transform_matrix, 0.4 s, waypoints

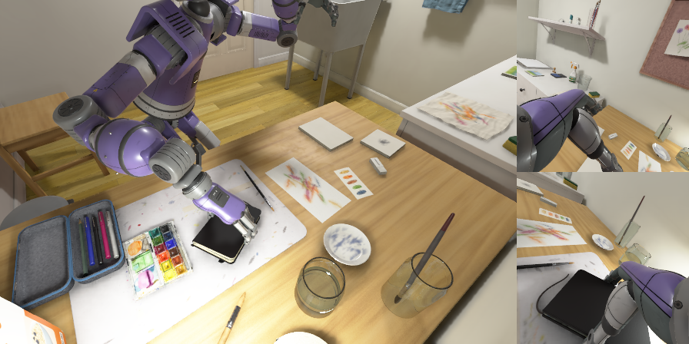R 408 -542 38, 2 4 -100, 100 -9 1, 96, tips 15 -14 122, 20 103 125, 5 96 125, -13 98 122. L 470 55 357, 23 -76 -60, -97 -20 -11, 96, tips 15 12 123, 21 -106 124, 4 -106 125, -13 -107 122. Camera 568 -863 567, -21 68 -70, 95 30 1
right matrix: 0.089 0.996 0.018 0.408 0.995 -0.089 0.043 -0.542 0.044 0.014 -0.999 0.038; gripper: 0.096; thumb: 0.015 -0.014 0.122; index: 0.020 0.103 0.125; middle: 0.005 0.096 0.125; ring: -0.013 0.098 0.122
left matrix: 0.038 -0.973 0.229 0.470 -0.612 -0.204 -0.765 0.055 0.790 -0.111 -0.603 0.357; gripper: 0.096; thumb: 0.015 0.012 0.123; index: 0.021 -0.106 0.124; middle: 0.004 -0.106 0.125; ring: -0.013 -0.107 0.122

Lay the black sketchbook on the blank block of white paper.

right matrix: -0.218 0.976 0.007 0.367 0.976 0.218 0.027 -0.513 0.025 0.013 -1.000 0.038; gripper: 0.084; thumb: 0.013 -0.007 0.123; index: 0.020 0.096 0.127; middle: 0.006 0.091 0.125; ring: -0.013 0.093 0.122
left matrix: 0.040 -0.973 0.228 0.471 -0.612 -0.204 -0.764 0.054 0.790 -0.109 -0.603 0.356
